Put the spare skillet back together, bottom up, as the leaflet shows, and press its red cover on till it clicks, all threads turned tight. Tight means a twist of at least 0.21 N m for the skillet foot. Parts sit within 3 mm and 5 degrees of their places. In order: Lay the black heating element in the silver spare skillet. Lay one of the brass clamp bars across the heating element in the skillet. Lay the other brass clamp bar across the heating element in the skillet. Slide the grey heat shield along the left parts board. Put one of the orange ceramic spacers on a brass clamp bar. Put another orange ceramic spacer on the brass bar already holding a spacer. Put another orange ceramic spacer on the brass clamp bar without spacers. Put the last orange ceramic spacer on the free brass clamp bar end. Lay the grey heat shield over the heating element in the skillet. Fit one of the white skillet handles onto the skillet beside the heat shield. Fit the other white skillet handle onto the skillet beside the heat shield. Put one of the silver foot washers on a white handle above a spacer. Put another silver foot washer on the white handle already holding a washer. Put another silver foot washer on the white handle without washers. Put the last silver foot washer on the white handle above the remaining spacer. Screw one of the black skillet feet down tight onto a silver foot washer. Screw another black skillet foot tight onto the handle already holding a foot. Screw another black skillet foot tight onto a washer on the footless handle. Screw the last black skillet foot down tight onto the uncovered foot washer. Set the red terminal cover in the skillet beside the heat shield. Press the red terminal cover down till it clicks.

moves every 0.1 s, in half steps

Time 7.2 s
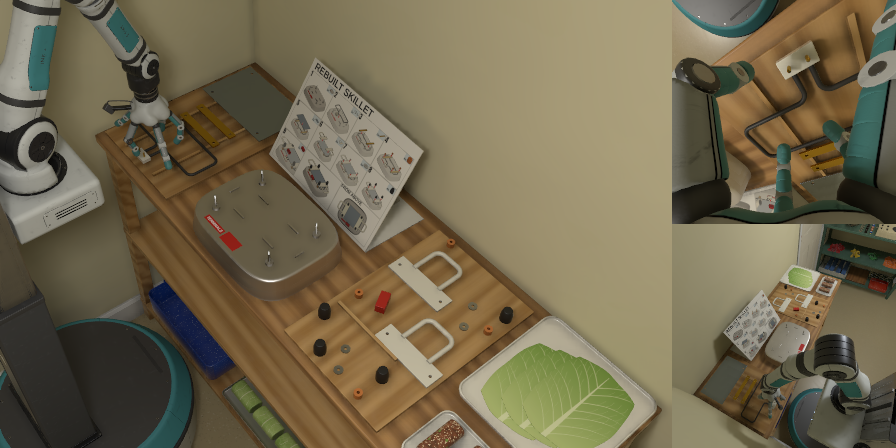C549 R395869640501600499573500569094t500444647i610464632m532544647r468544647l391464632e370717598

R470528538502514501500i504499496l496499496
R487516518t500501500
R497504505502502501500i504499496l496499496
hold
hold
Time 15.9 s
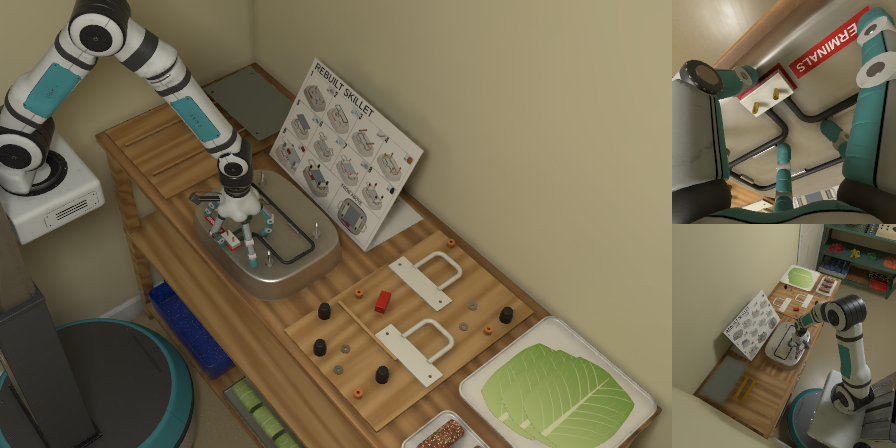C549 R458871566500600502578499563089t500447647i597468641m531542647r469543646l399467639e402724563

Ri513496491l491497493
Ri509497493l491497493
Ri507498495l493498494
Ri505498496
Rl498499498
R498496499t500502500i504499497m499499500r501499500
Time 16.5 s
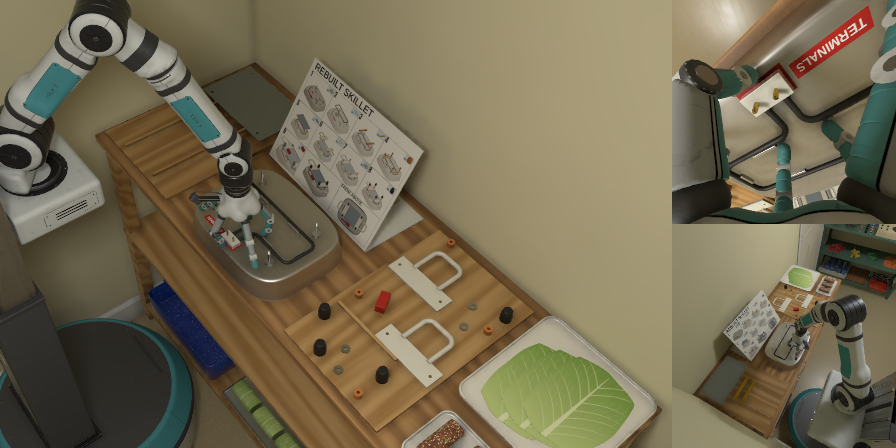C549 R458871566500600502578499563090t500447647i610464631m531542647r468543646l389464631e402724563

R498482499t500505500m497496500r503496500
R496466502t500509500m495493500r505493500
R490452520t500511500m493491500r507491500l499500499
R481444543t500511500m493490500r507491500
R470452573t500511500m493490500r507491500
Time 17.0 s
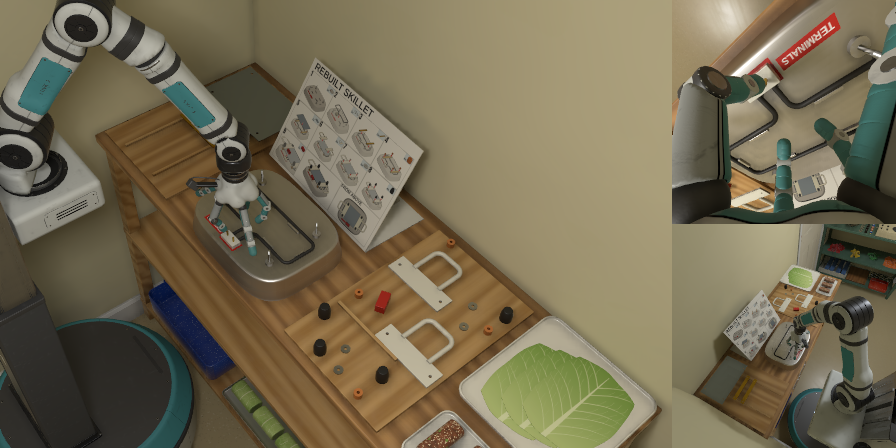C549 R457861570500600501578499563068t500459647i613463629m525534647r475535646l388464630e394718564

R462468598499498502500t500511500m493490500r507491500
R461480605t500511500m493490500r507491500
R461488600t500506500m497496500r506492500
R462492598t500505500m497496500r503496500
R461496600t500502499m499499499r500499499
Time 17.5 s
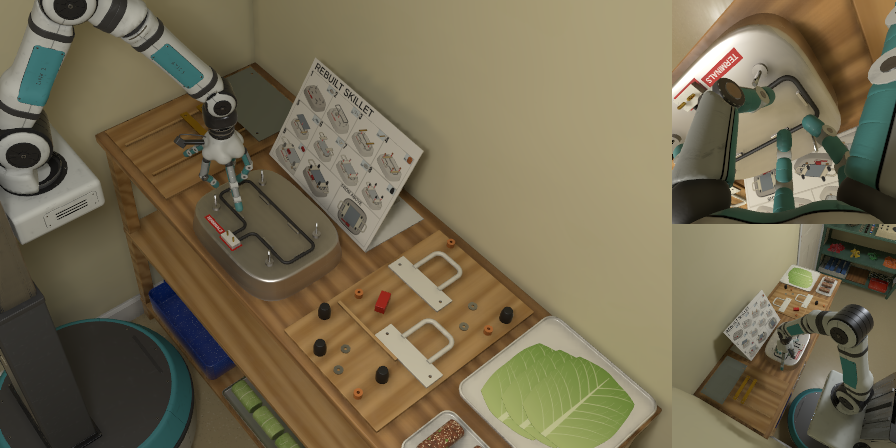C549 R446856598500600500577500563041t500472647i613464629m517523647r484523647l389464631e385715575

R459500606t500505498i498501502m497496498r501498499l500500499
R459504611t500501500i499500500m499499500r501499500l498499498
R458508612500500500500t500501500m499499500r501499500l498499498
R456510611t500503499i497501502m498497499r502497499l499500499
R456514611t500499500i502499499m500500501r500499500l498500498
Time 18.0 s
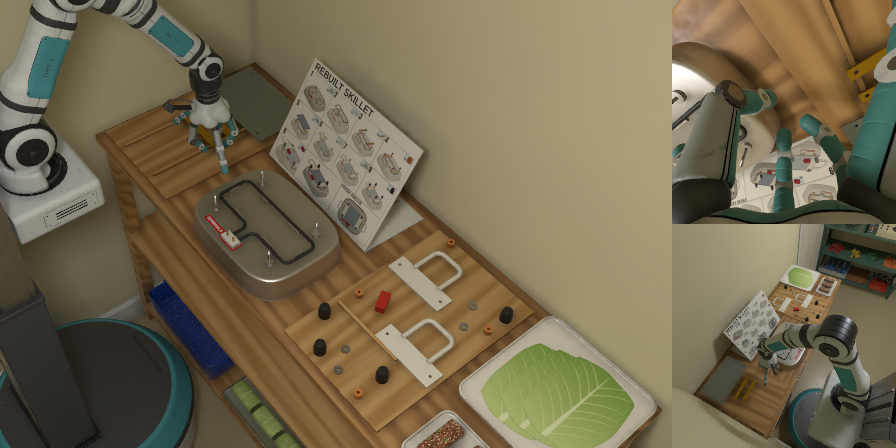C549 R435858630500600499577500563035t500475646i611464630m515520646r485522646l389464631e383718588

R457516610i501500500m500501501
R460522609i502499499l496499496
R461528607502498501500t500499501
R463534597
R469540582
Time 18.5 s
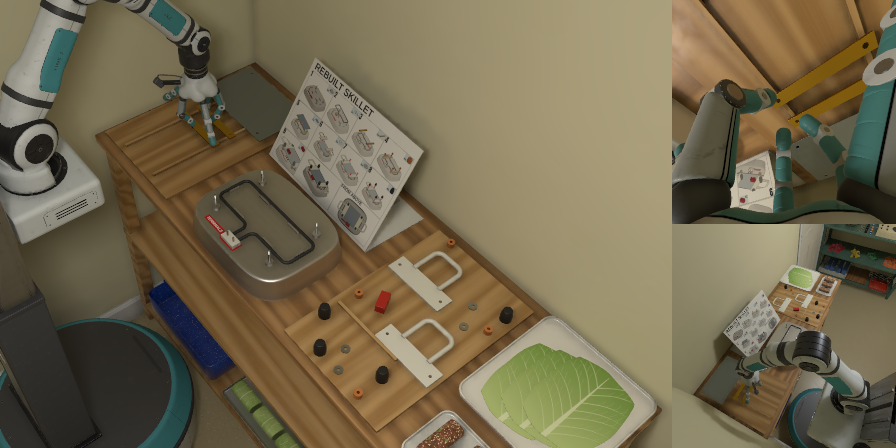C549 R424865660500600499577501564036t500474647i612463630m515521647r484521646l389464631e383726606

R479542558i501500499
R488540532
R495524513
hold
Ri502499498
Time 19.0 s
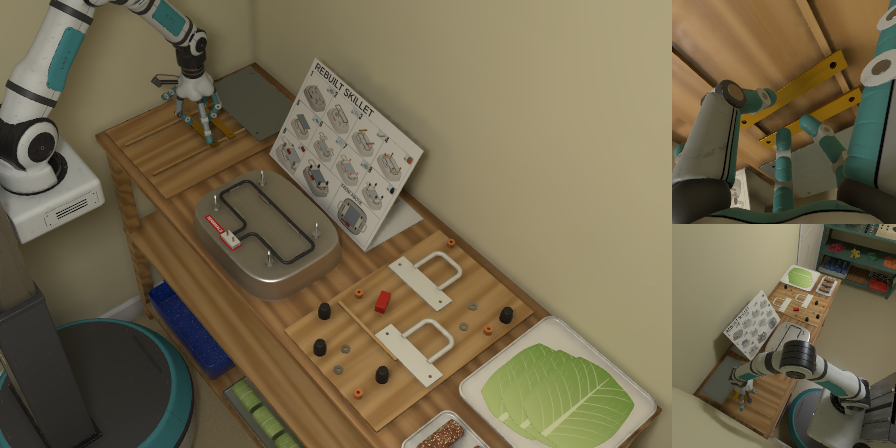C549 R421873669500600500577500564036t500474647i611464631m515521647r484521646l389464631e384733614

hold
hold
Ri501500499
R500498496
R501498494
hold
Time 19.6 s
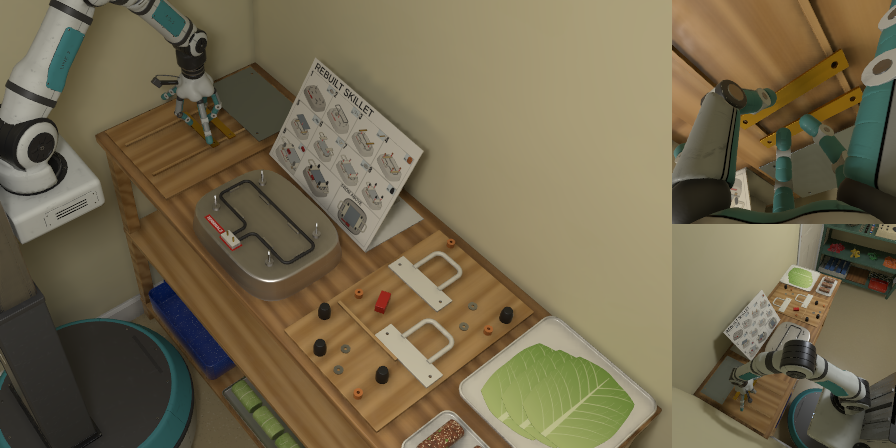C549 R421873669500600500577500564036t500474647i612464630m515521647r484521646l389464631e384733614

hold
Ri502499498
hold
R500508500
R500528500498502499500
R500538500
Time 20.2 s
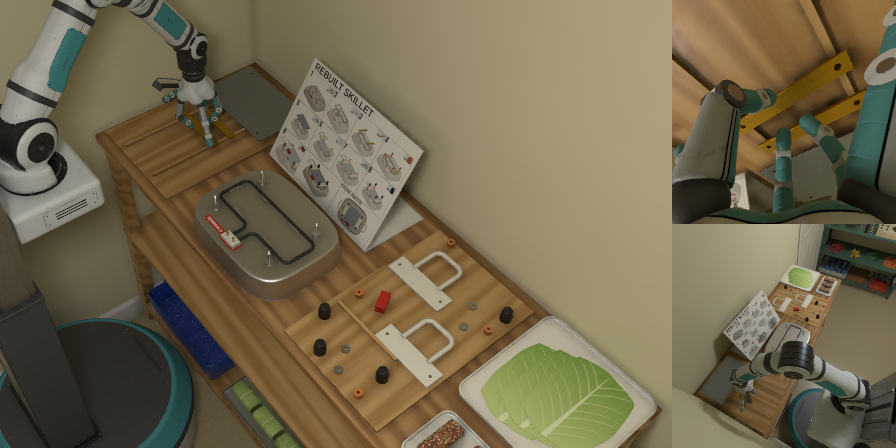C549 R421877669500600499577501563036t500474647i613463629m515521647r484521646l389464631e385735615

R501534498
R499526497
R499518497
R499512497
hold
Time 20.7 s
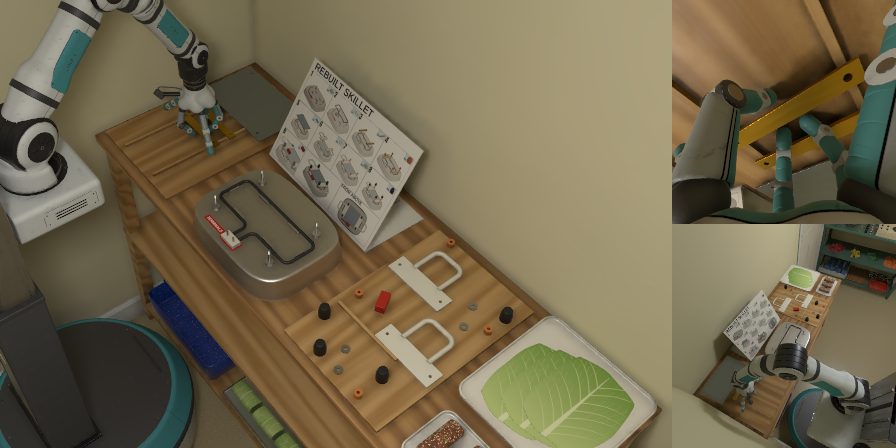C549 R421883669500600499577501563036t500474647i613463629m515521647r484521646l389464631e387739618

hold
Rt500502500m499498500r501500501l498499498
Rt500505500m497495500r502497501
Rt500505500
Rt500505500m497495500r503495500
Rt500505500m496495500r504495500
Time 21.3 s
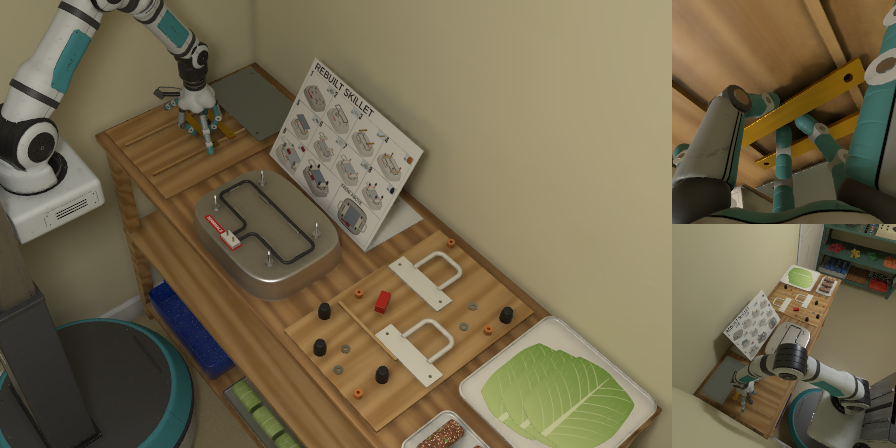C549 R421883669500600499577501563026t500479647i613463629m512516647r487517647l389464631e387739618

Rt500506500m496495500r504495500
Rt500500499m499499499r504495499
Rt500504498i499500500m498497498r502497498
Rt500508495i498501502m496493495r503495496l501500500
Rt500513494i495502505m494491495r505493495l504501503
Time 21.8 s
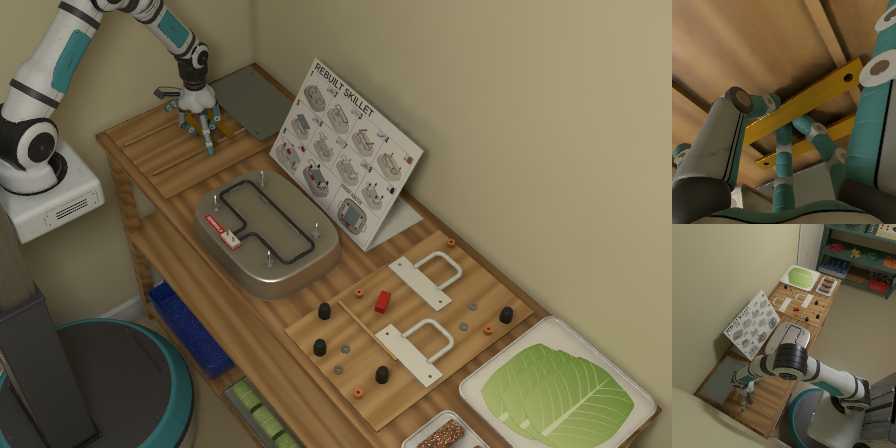C549 R421883669500600499577501563021t500481647i610464632m510514647r490515647l390464632e387739618

Rt500513493i494502506m494491495r505492495l507502506
Ri493502506l506502505
Rt500512494i493502505m496490495l504501503
Ri494502505l503501502
Rr503491495
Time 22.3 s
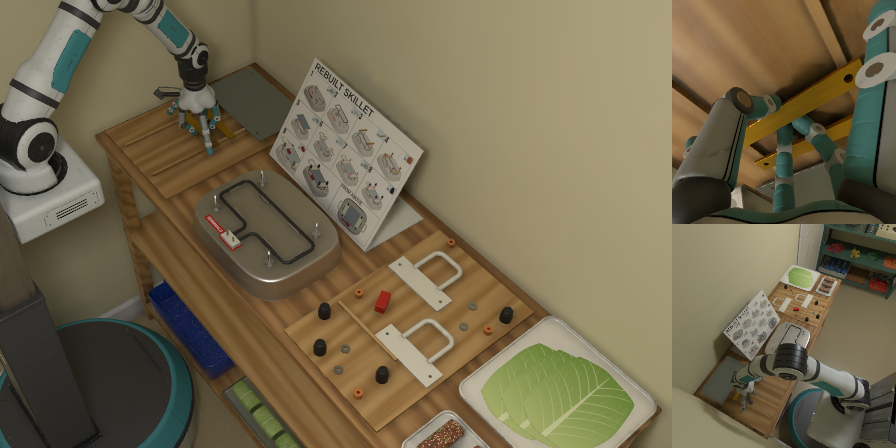C549 R421883669500600499577501563020t500482647i601467639m509514647r490515646l399467639e387739618

R499496497i495502503l502501501
R499490497i498501501m497490495r503491496l503501502
R500480496i498501501r503492496l504502503
R501468494500504500500i497501502l505502503
R505456487500510500500i496501502l503501501
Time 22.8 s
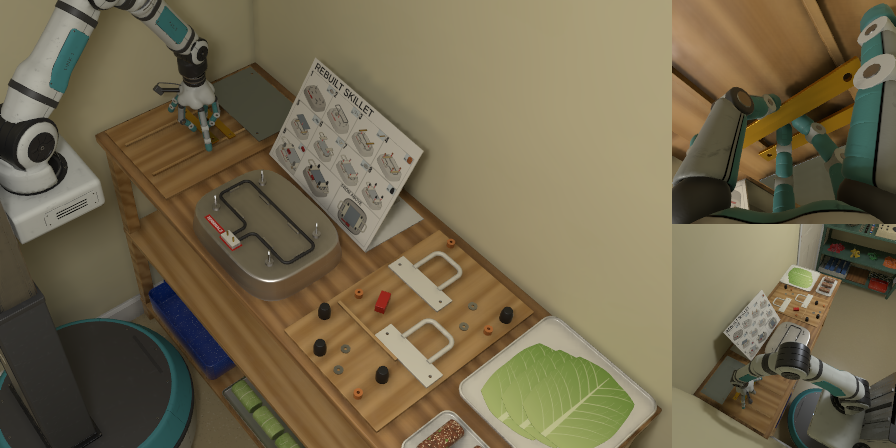C549 R421879669500600499579501561020t500481647i596469642m509514647r490515646l404469643e386737617

R519442465501522498500
R532434440500536500500l502500501
R543436416500552500500i497501501m497490495r502491496l505501502
R551444403500562500500
R556452396500570500500i497501501m498490495
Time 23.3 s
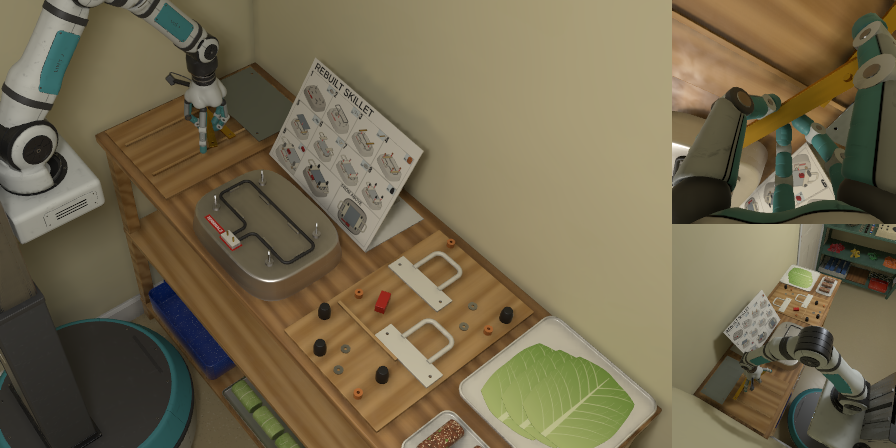C549 R432863649500600500598500520020t500481647i591470644m509514647r490514646l410470644e385725601

R557460394500576500500
R558466392500578500500
R558470392500578500500
R557476390498574499500
R557480390498570499500
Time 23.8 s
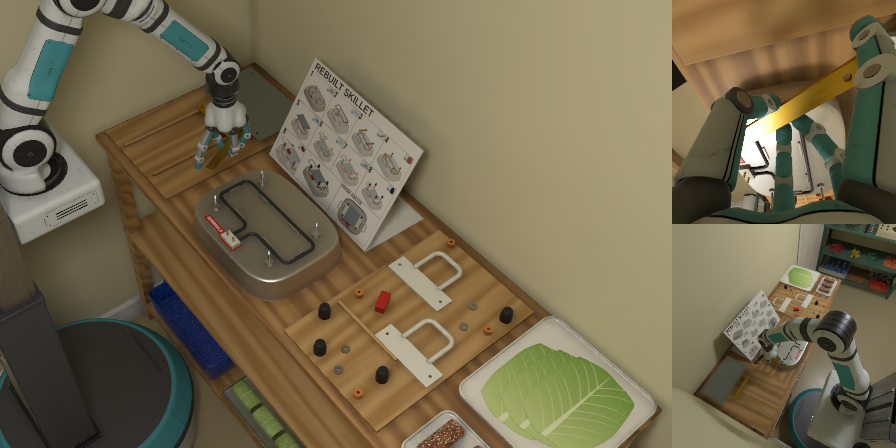C549 R448855619500600500586500449020t500481647i590471645m510514646r490514646l410471645e387718585

R556486396498560499500
R549494406498546499500
R540504426500532500500
R526512448500520500500
R514510473498508499500
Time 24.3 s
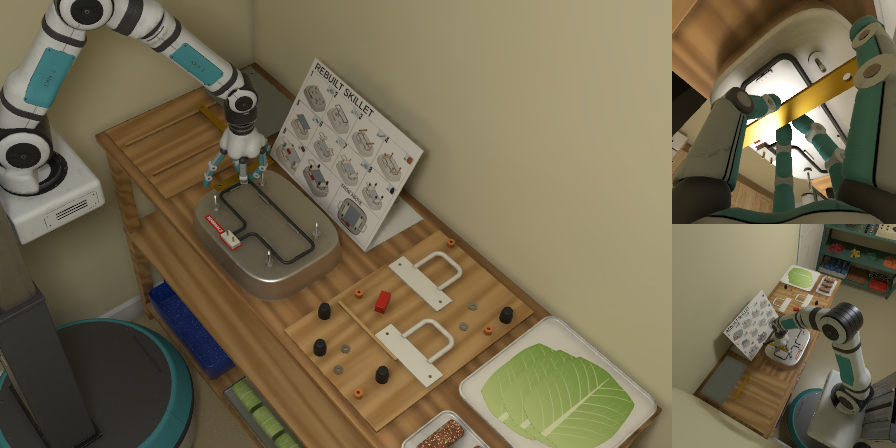C549 R459856598499600500563501423020t500481647i590471645m510514646r490514646l410471645e392719576

Rt500513493i499500501m499490495r501491496
hold
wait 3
R498498499
hold
hold
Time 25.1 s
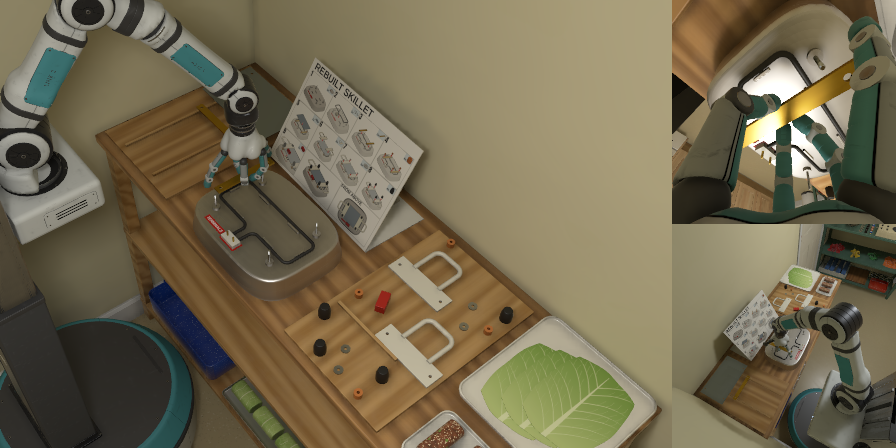C549 R459856598500600500564500423020t500481647i589471645m510514646r489514646l410471645e393719576

R489504498502502501500
R480512498502502504500
R479514497502502504500m499490496
R485514498
R492512498502500501500
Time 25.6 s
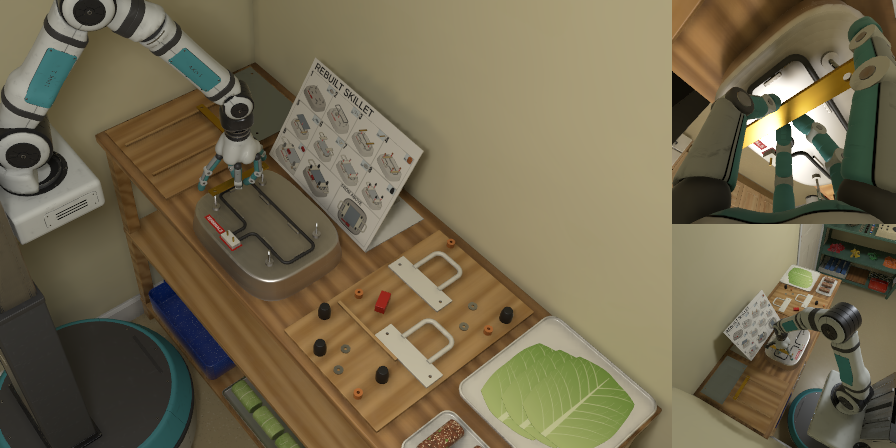C549 R455859598498600501563502422020t500481647i589471645m510514646r489514646l410471645e393719576

R497510498
R498508499
R498506499
R498504499
R498504499
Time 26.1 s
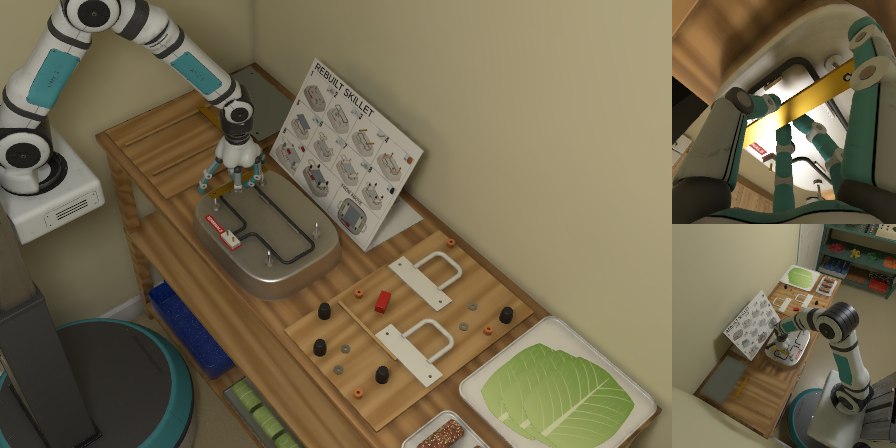C549 R455862598497600502563503422020t500481647i589471645m510514646r489514646l410471645e395721576

R499502497
R499500497m500490496r500492497
hold
R498498499
R498500499
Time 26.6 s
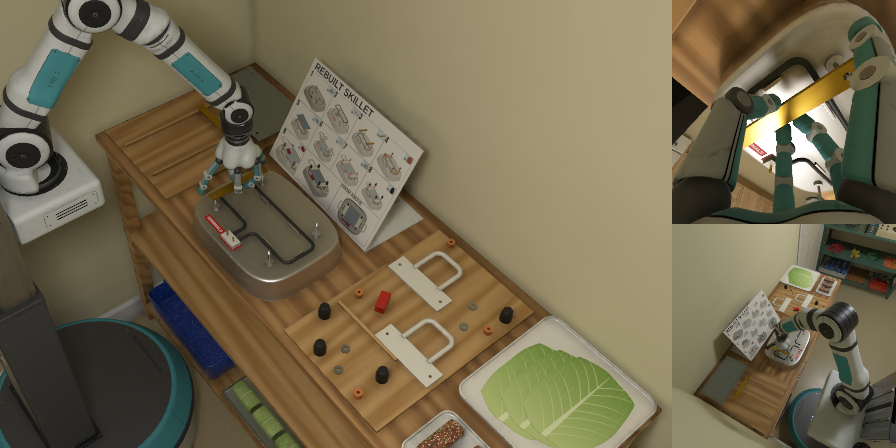C549 R455862598498600502563503422020t500481647i589471645m511514647r489514646l410471645e395721576

R498508499
R498518499
R498522499
R499522497
R499520497
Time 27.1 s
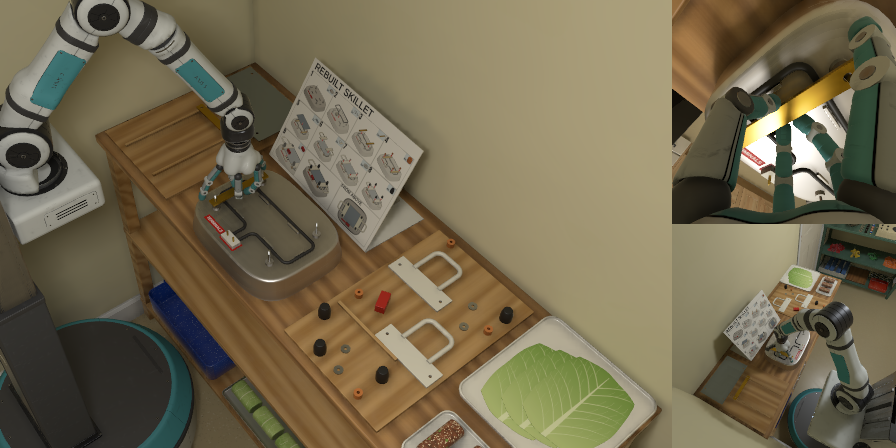C549 R455868598497600502563503422020t500481647i589471645m511514647r489514646l410471645e399723577

R498518499t500511494m499493497r501494497
R498510499t500504498m500497499r500498499
Rt500499500m501500500r499500500
Rm501500500r499500500
Rt500498500
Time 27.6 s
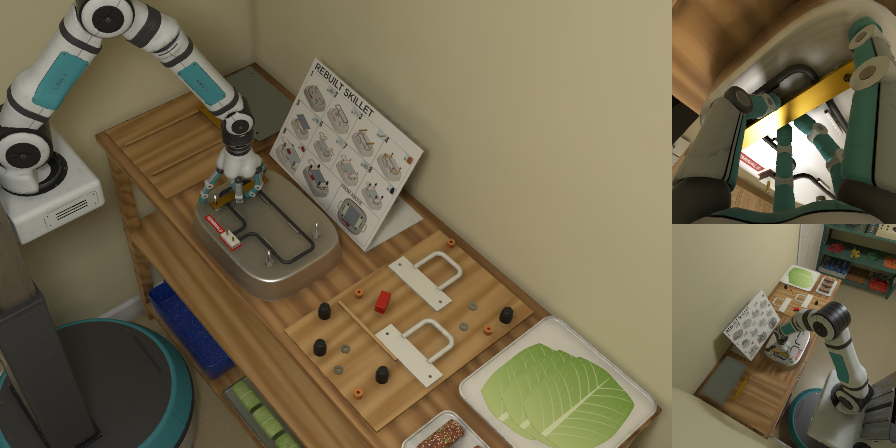C549 R455870598497600502563503422023t500481647i589471645m511516647r489516647l410471645e400725578

Rt500498500m501500499r499500499
Rt500496500m502502499r498502499
Rt500494501m503503499r497503499
Rt500493501
Rm501501500r499501500
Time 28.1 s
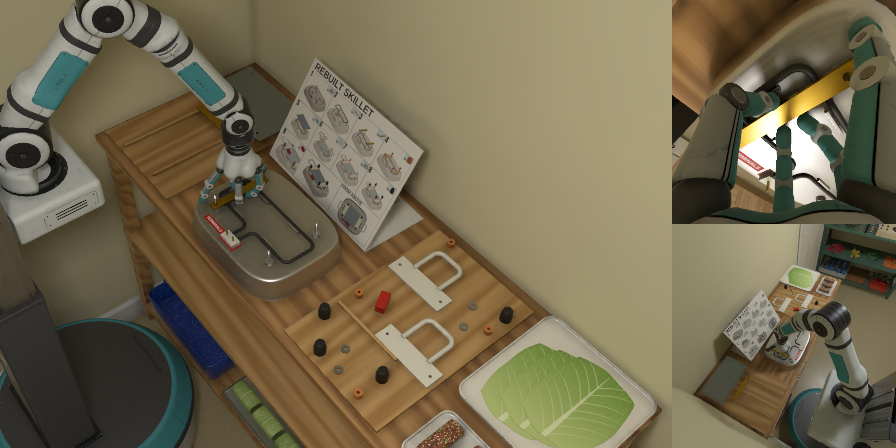C549 R455870598498600502563503422030t500478645i589471645m514518646r486519646l410471645e400725578

Rt500493502r500500501
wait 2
Rt500493503
hold
R497492501
R497478501t500493503
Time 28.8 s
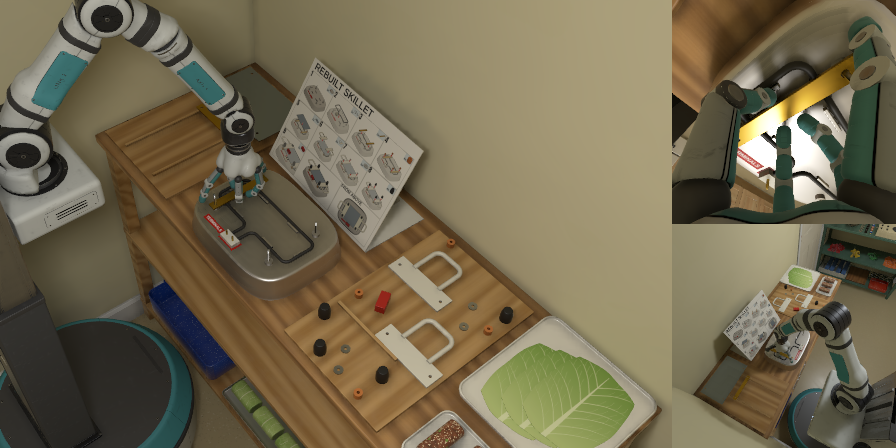C549 R455870598497600502563503422032t500474647i589471645m514518646r486519647l410471645e400724578

R495466513500496500500t500496501i512496493m502503500r498502500l489497494
R487462537500486500500t500502499i515495491l487496492
R479472562500474500500i515495491l487496492
R474484582501464498500t500503499i512496491l489496492
R471494595501452498500t500502499i510497492r500501500l492497494
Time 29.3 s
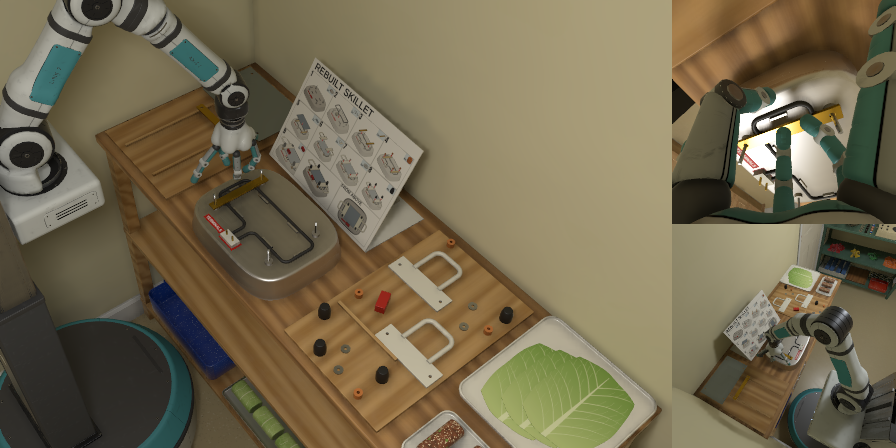C549 R450862614498600501579502439037t500473647i607465635m516521646r485520647l395466635e394721582

R467500602501440498500i505499496l493498495
R464504607503432499500i506498494l495499496
R466506608503428499500i503499497l496499496
R465508605501426498500
R466510603501426498500
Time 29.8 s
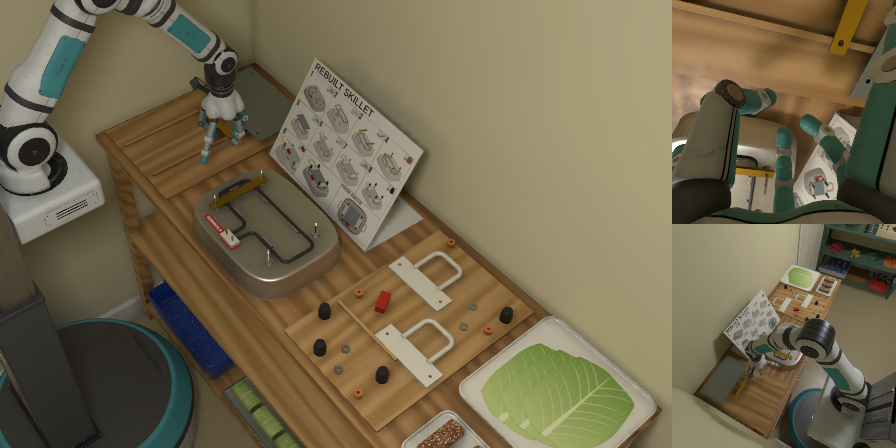C549 R442864641499600500600501495036t500474647i612464630m516521646r485521647l389464630e391725597

R467512606503428499500i501500499l499500500
R467516606503432499500l500500501
R468518600501440498500l500500501
R470520592500450500500
R476522574502464501500
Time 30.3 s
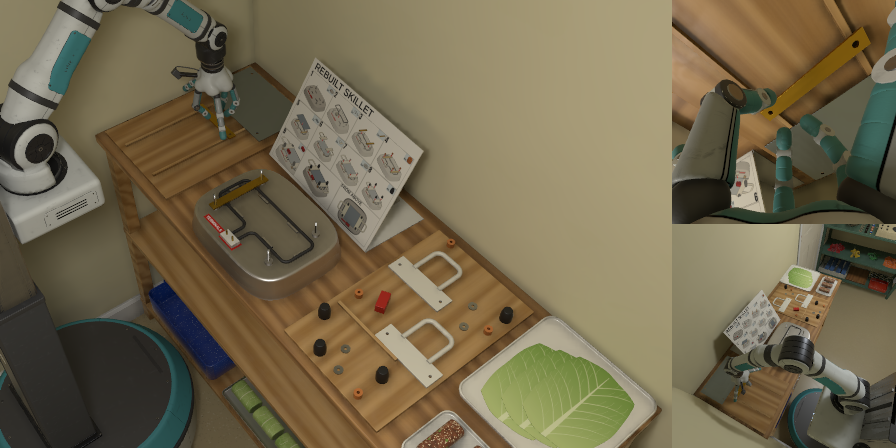C549 R433870673500600499583501556036t500474647i613464629m516521646r485521647l388464630e389735613

R482524552503476499500l499500499
R490518529503486499500
hold
Rl498499498
R500498496
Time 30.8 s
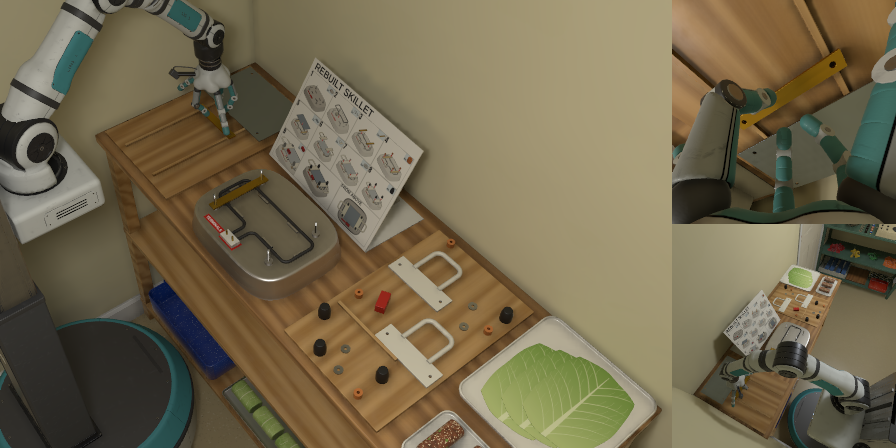C549 R431873678500600500577500564036t500474647i613464629m516521646r485521647l388464630e389740618

hold
Rl500500499
hold
hold
Rl496499497
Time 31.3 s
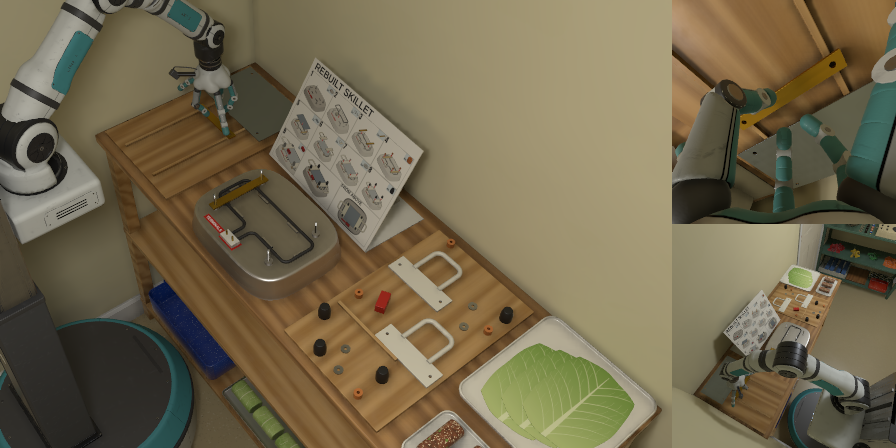C549 R431873678500600500577500563036t500474647i613464629m516521646r485521647l391465633e389740618

Rl496499496
hold
Rl499499499
R500500496
R502518497498500499500
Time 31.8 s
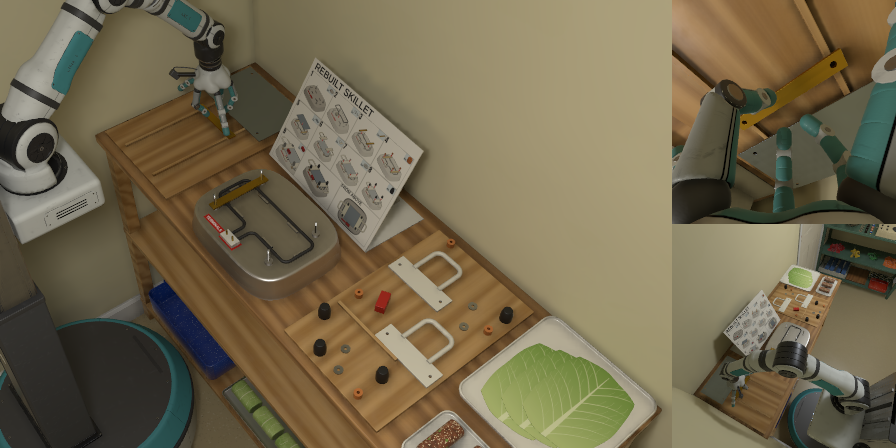C549 R431874678500600500577500563036t500474647i613464629m516521646r485521647l387463629e389740618

R502536497
R501538498
R501528498500500500500
R500520496
R499514497500500500500
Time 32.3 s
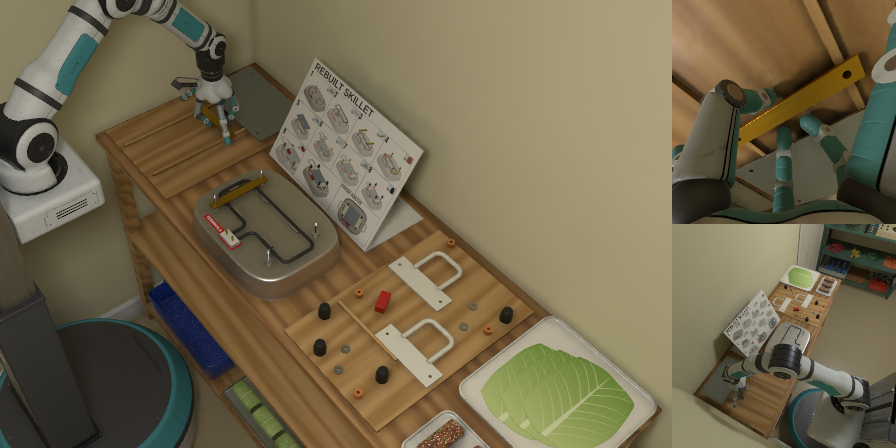C549 R431882678500600499577500563036t500474647i613464629m516521646r485521647l387463629e391745621

R499508497
hold
hold
Rt500502500m499499500r501498500
Rt500505500m497497500r503496500
Rt500505500r503496500
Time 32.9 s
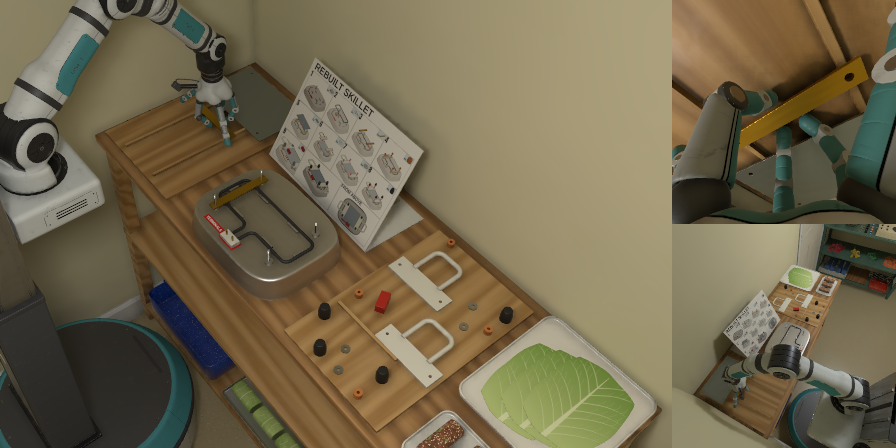C549 R431883678500600499577500563031t500477647i613464629m514520646r486519647l387463629e391746621

Rt500505500m497496500r503495500
Rt500505500m497496500r503495500
Rt500505500m497496500r503495500
Rt500500499m497496500r501499499
Rt500502499m500499500r502498499
Rt500507497i498500502m498497498r504495497l501501501
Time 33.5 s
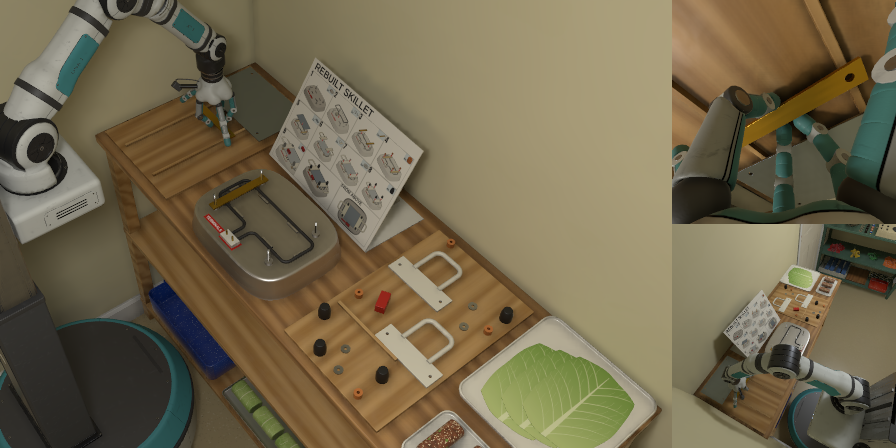C549 R431883678500600499577501563023t500480647i613464629m511516647r489516647l387463629e391746621

Rt500511495i495502505m496494496r505492496l504502504
Rt500513494i494502505m495492495r506490495l507502506
Ri494502505l506502505
Rt500512494i494502505l506502505
Ri494502505r504490495l506502505
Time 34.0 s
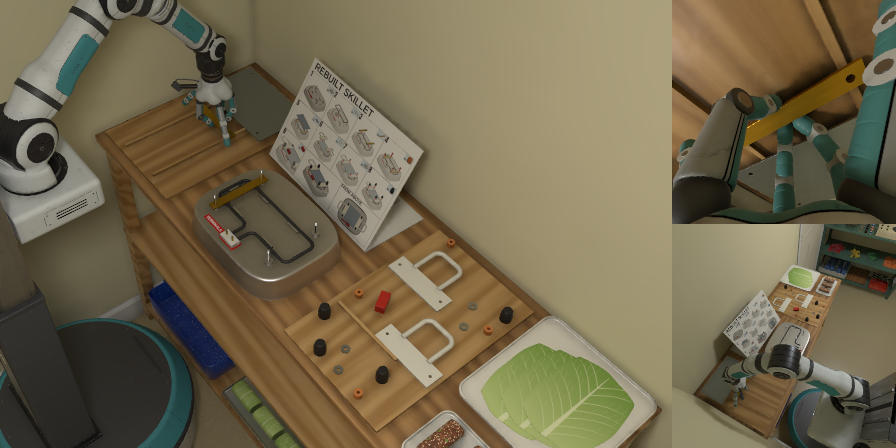C549 R431883678500600499577501563020t500482647i605466636m510515646r491515647l395466636e391746621

Ri494502505l506502505
R499496497i494502504l506502504
R499490497m497492496l503501502
R500482496
R502470492500502500500i496501502r503489495l503501501
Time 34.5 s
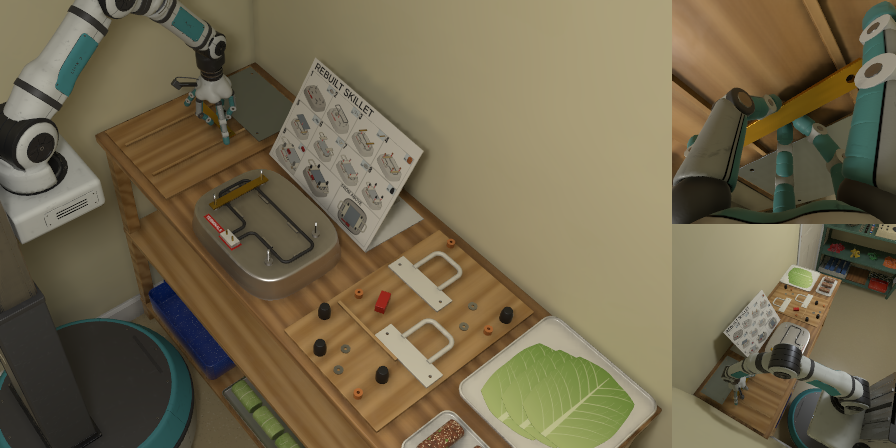C549 R431881678500600499578501563020t500482647i598468641m510515646r491515647l401468640e391745621

R507460485500506500500i495501503
R517450464500510500500l503501502
R529446440500516500500i496501502l505502503
R542448418500524500500
R549454403500530500500m497491496l503501501
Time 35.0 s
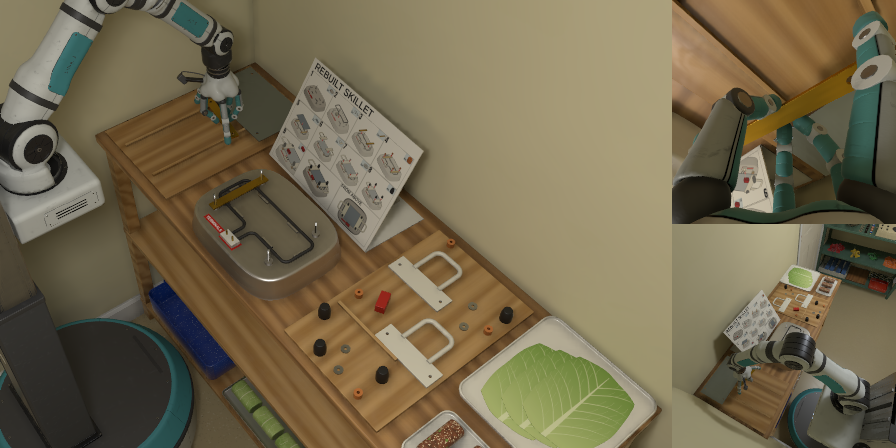C549 R439868663500600499587500550020t500482647i592470644m510515646r490515647l408470644e391735611

R552460398500534500500i498501501l502500501
R553464396500538500500
R554466395498542499500i498501501m498492496l503501501
R554470395498544499500l501501500
R554472395500544500500
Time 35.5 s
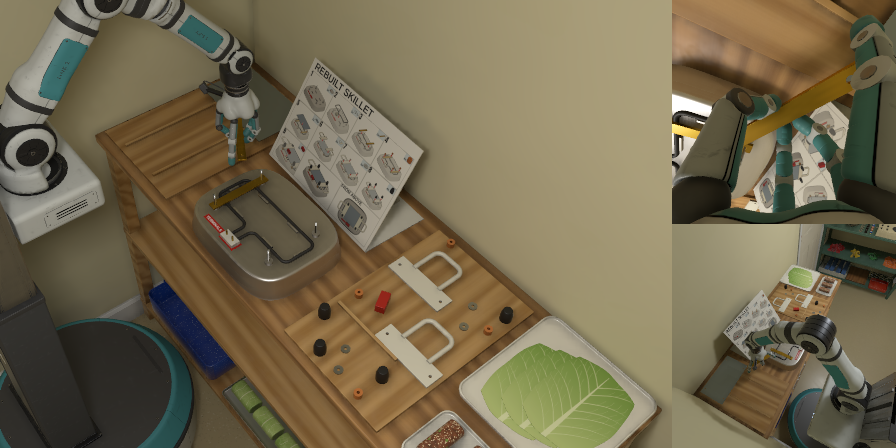C549 R454859634500600499599500513020t500482647i590471645m510515646r490514647l410471645e394726594

R552476394500546500500i499500500r503489495l501500500
R551478400498544499500
R548480405498542499500
R547480407498542499500
R548482405500540500500
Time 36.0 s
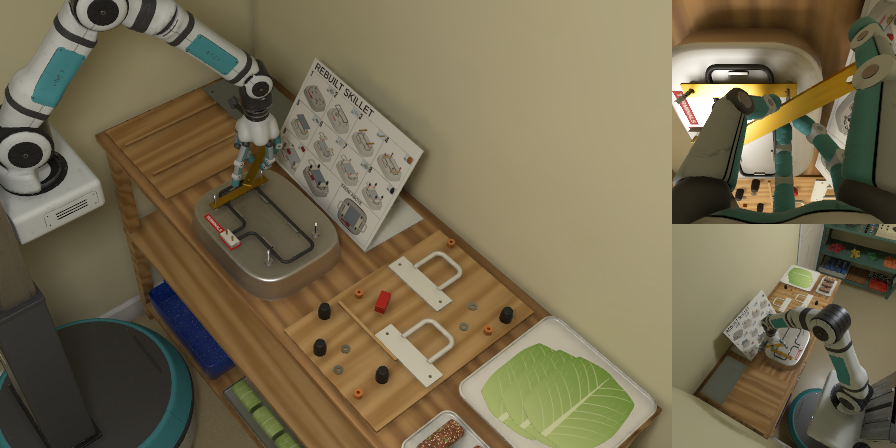C549 R468854607500600500596500471020t500482647i589471645m510515646r490514647l411471645e397723581

R551484400500542500500
R554484395498542499500
R555484393498540499500
R555486393498540499500m499491496r502489495
R552490394498536499500
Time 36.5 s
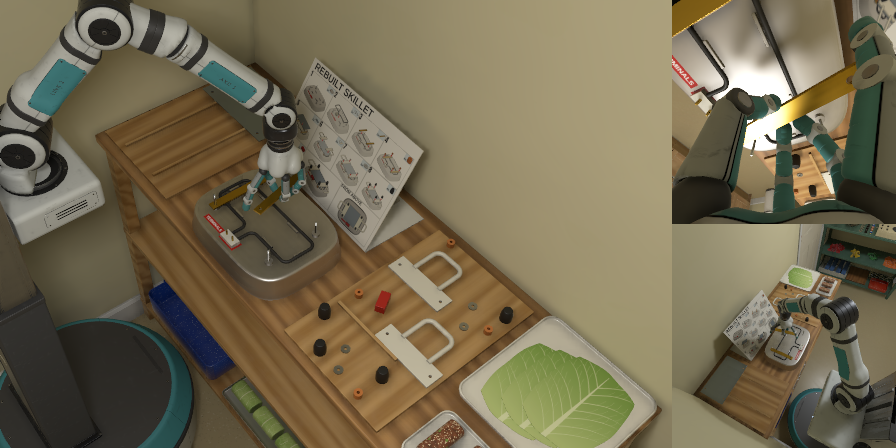C549 R482851581500600500579500439020t500482647i589471645m510515646r490514647l411471645e403725569

R551492395500532500500
R550496402500526500500
R543504414498520499500
R527520444499512497500
R511532474
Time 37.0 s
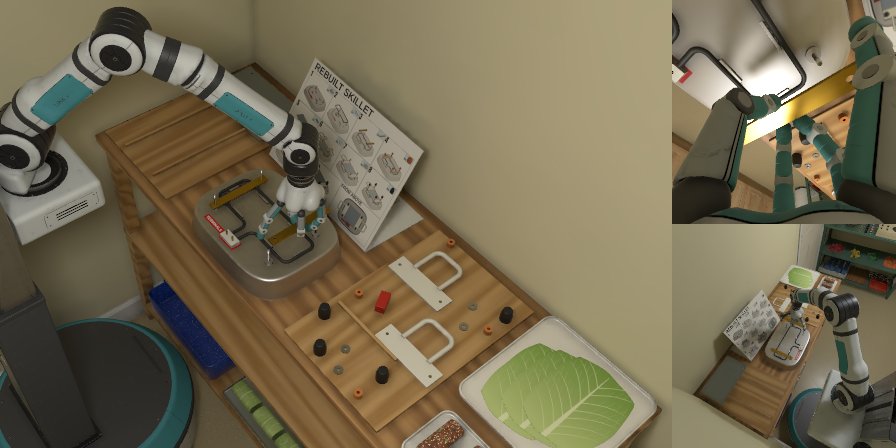C549 R494853556500600500564500423020t500481647i589471645m510514646r490514647l411471645e410731559

R502522492498500499500
hold
hold
hold
hold
hold
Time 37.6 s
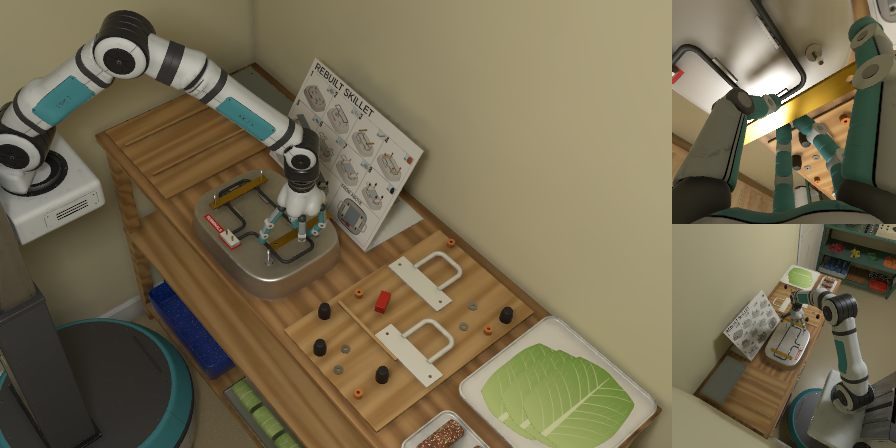C549 R495855555500600499564500423020t500481647i589471645m510514646r490514647l411471645e412733558

R496498502
hold
R495496501
hold
hold
hold
